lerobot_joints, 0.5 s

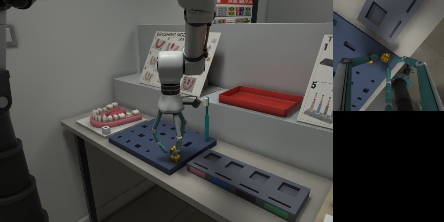R joints 34 99 -78 111 -101 47 37, 240 -485 48, 0 0 -100, -94 33 0, 40, tips 0 -40 200, 17 10 199, -17 10 200. Torso joints 499. Base. Camera -445 -721 466, 88 32 -36, 33 -94 -3
{"j1.pos": 33.8, "j2.pos": 98.8, "j3.pos": -78.3, "j4.pos": 111.2, "j5.pos": -100.8, "j6.pos": 46.6, "j7.pos": 36.8, "grip.pos": 23, "thumb_x.pos": 0.0, "thumb_y.pos": -40.1, "thumb_z.pos": 199.7, "index_x.pos": 17.3, "index_y.pos": 9.6, "index_z.pos": 199.1, "middle_x.pos": -17.2, "middle_y.pos": 10.0, "middle_z.pos": 199.7, "t1.pos": 499.2, "forward.pos": 0.0, "left.pos": 0.0, "turn_left.pos": 0.0}

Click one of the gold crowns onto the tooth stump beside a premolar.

{"j1.pos": 33.5, "j2.pos": 98.8, "j3.pos": -78.3, "j4.pos": 110.8, "j5.pos": -100.7, "j6.pos": 46.0, "j7.pos": 32.7, "grip.pos": 23, "thumb_x.pos": 0.0, "thumb_y.pos": -39.9, "thumb_z.pos": 199.7, "index_x.pos": 17.6, "index_y.pos": 9.7, "index_z.pos": 199.2, "middle_x.pos": -17.1, "middle_y.pos": 9.8, "middle_z.pos": 199.4, "t1.pos": 499.2, "forward.pos": -0.1, "left.pos": 0.1, "turn_left.pos": 0.0}
